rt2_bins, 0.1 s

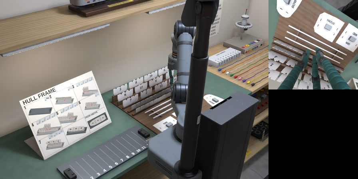R 474 -353 120, 0 -1 -100, -94 35 0, 26. Base. Camera -615 911 1125, 64 -56 -53, -65 -76 1

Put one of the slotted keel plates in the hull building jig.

0 136 130 124 128 129 143 203 128 128 128
